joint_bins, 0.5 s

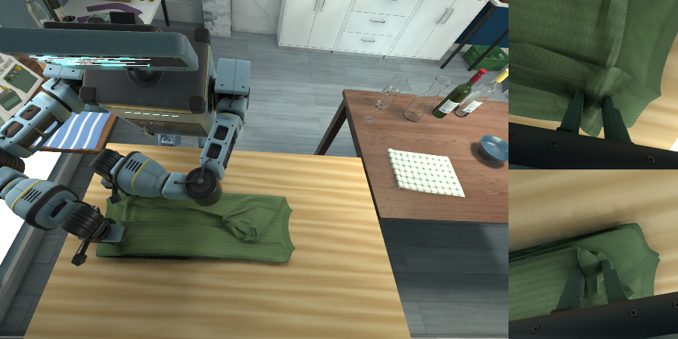R joints 110 29 -91 98 -98 85 -111, 505 -110 58, 1 1 -100, 0 -100 -1, 25. L joints 109 -6 -95 101 -100 88 -72, 322 -114 57, -1 0 -100, 0 -100 0, 25. Torso joints 387. Base. Camera 692 288 890, -52 6 -85, -3 100 9

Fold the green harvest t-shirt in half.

128 133 128 130 128 128 126 93 128 123 128 122 129 128 126 109 128 128 128 128
